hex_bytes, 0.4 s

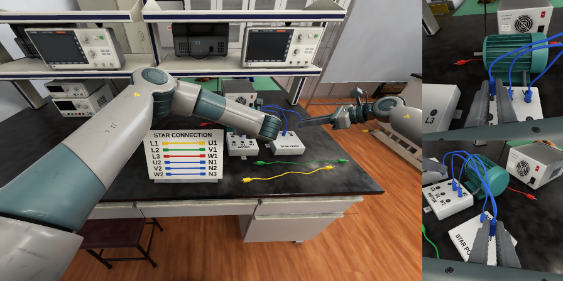R 411 395 589, -61 57 55, 68 1 73, 12. L 123 421 602, -19 54 82, 97 0 23, 12. Base. Camera 546, 0 65 76, 100 0 0

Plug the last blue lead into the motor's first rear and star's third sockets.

72B8F7990619AE98D9FFF7AF7BD8DB952B3177EFFF800800800
